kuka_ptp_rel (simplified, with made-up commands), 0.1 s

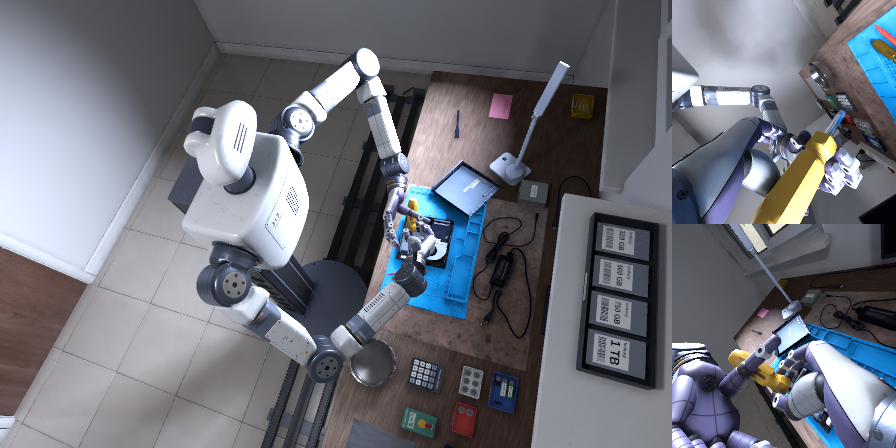R joints 37 15 -64 88 84 -45 38, 407 169 975, -64 68 -36, 77 57 -29, 22, tips 16 28 124, 23 66 125, 5 66 124, -10 42 56, -22 42 51. L joints 45 72 -91 119 19 26 -62, 417 127 1029, 82 -57 -9, 57 81 9, 96, tips 15 12 123, 21 -106 124, 4 -106 125, -13 -107 122, -28 -104 102. Torso joints 826. Base. Camera 551 -374 2179, -28 37 -89, 94 30 -18

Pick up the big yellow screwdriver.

R: PTP_REL {A1 -2.46, A2 0.48, A3 2.43, A4 -0.27, A5 3.43, A6 1.45, A7 -4.73}
R: GRIP(7.2)
L: PTP_REL {A1 -0.01, A2 -0.02, A3 0.01, A4 0.03, A5 0.01, A6 -0.06, A7 -0.02}
